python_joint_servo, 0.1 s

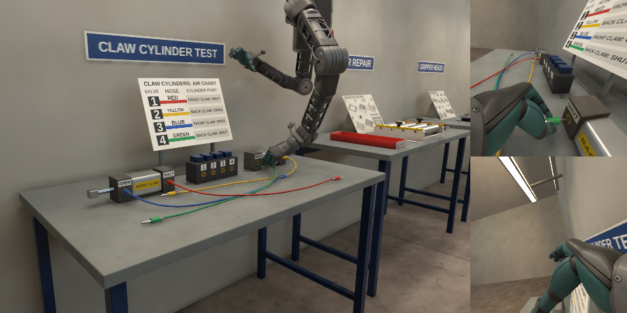R joints -1 15 -34 126 80 -49 -12, 300 118 497, -34 85 -41, 60 53 60, 96, tips 15 -12 123, 21 106 124, 4 106 125, -13 107 122. L joints -37 42 -46 92 105 58 8, 155 291 46, 56 -34 -76, -50 -86 1, 3, tips 16 -34 124, 16 -59 125, 7 -45 62, -10 -43 55. Torso joints 640. Base. Camera -112 1824 413, 25 -94 -21, -97 -26 1
right.servo_j([-0.010, 0.256, -0.596, 2.196, 1.399, -0.850, -0.215])
right.gripper.move(0.096)
right.move_thumb(0.015, -0.012, 0.123)
right.move_index(0.021, 0.106, 0.124)
right.move_middle(0.004, 0.106, 0.125)
right.move_ring(-0.013, 0.107, 0.122)
left.servo_j([-0.651, 0.738, -0.811, 1.614, 1.831, 1.004, 0.141])
left.gripper.move(0.003)
left.move_thumb(0.016, -0.034, 0.124)
left.move_index(0.016, -0.059, 0.125)
left.move_middle(0.007, -0.045, 0.062)
left.move_ring(-0.010, -0.043, 0.055)
torso.move(0.640)
base.move(0.000, 0.000, 0.000)

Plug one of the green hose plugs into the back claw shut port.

left.servo_j([-0.641, 0.729, -0.808, 1.616, 1.841, 0.998, 0.124])
left.gripper.move(0.000)
left.move_thumb(0.018, -0.048, 0.119)
left.move_index(0.018, -0.045, 0.120)
